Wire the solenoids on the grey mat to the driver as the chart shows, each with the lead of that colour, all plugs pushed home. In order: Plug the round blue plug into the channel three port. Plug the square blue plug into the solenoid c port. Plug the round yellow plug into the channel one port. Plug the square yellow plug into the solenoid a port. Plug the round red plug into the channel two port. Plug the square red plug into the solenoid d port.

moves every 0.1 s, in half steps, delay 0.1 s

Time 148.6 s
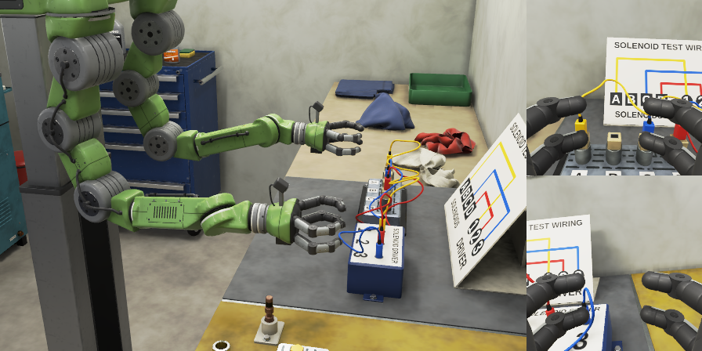C521 R537625509598499478478508403050t519467632i518533632m482533632r482467632e408631559 L563620625597504477477499403050t519533632i518467632m482467632r482532632e428630656

hold
hold
hold
hold
hold
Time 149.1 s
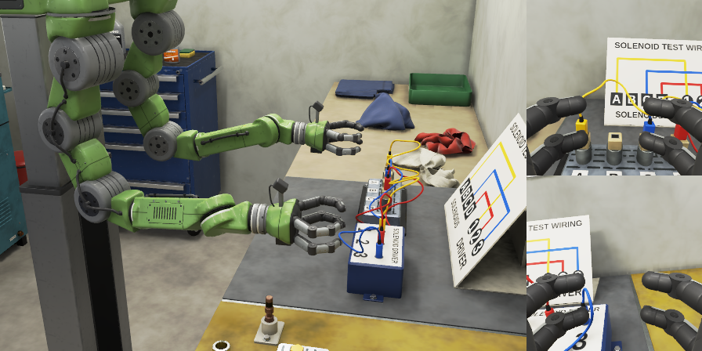C521 R537625509598499478478508403050t519467632i518533632m482533632r482467632e408631560 L563621625597504478478499403050t519533632i518467632m482467632r482532632e428630656

hold
hold
hold
hold
hold
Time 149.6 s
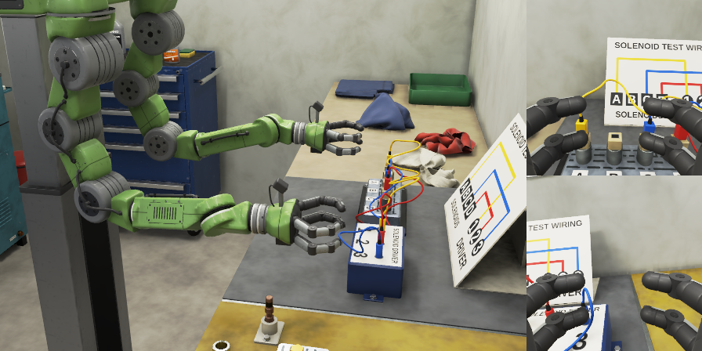C521 R537626509598499478478508403050t519467632i518533632m482533632r482467632e408631560 L563621625597504478478499403050t519533632i518467632m482467632r482532632e428630656

done
